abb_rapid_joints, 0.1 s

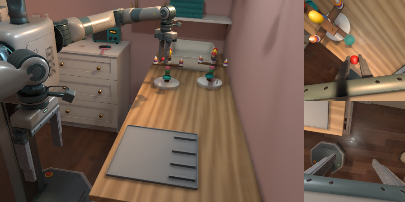R joints 104 86 -84 140 -74 102 -124, 343 -409 227, 0 0 -100, 0 -100 0, 128. L joints 98 69 -85 97 -85 101 -99, 559 495 226, -1 -1 -100, 79 -61 0, 29. Torso joints 633. Base. Camera 685 -894 698, -11 88 -47, 99 16 5
T_ROB_R: MoveAbsJ [104.4,85.6,-84.2,140.1,-73.6,101.9,-123.7], vmax, fine, tool0;
T_ROB_R: g_MoveTo 128.0;
T_ROB_L: MoveAbsJ [97.9,69.0,-85.5,97.1,-84.9,101.3,-99.0], vmax, fine, tool0;
T_ROB_L: g_MoveTo 28.7;
Set_torso [633.5];
Set_base [0.0,0.0,0.0];

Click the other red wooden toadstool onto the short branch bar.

T_ROB_R: MoveAbsJ [104.3,85.6,-84.3,140.1,-73.8,101.8,-123.7], vmax, fine, tool0;
T_ROB_L: MoveAbsJ [99.6,69.6,-84.5,87.4,-87.1,104.3,-110.9], vmax, fine, tool0;
T_ROB_L: g_MoveTo 13.7;
